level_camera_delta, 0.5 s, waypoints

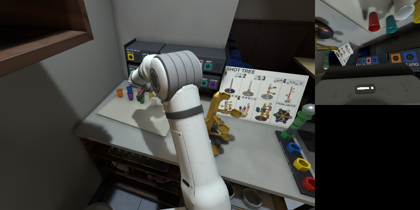R 50 468 673, 66 64 39, -52 0 86, 54. Base. Head -6 39. Camera 621, 0 63 77, 100 0 0

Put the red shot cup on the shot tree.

R496560531506490492500 B500500500
